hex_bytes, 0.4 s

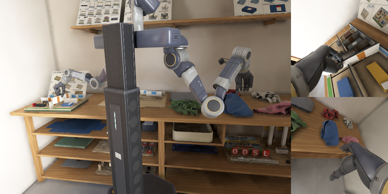R 522 253 998, 0 100 0, 64 0 77, 96, tips 15 -12 123, 21 106 124, 4 106 125, -13 107 122, -28 104 102. L -747 380 1535, -5 100 3, 98 6 -16, 1, tips 14 -39 124, 24 -54 126, 6 -55 126, -10 -43 56, -22 -41 51. Base. Camera 477, -1 26 97, 100 3 0

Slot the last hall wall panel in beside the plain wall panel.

8008008008008008000008008008008008008008008008008008008008008008008058188BA7E87FA7A5FF1800800800800800800800800800800800800800800800800800800
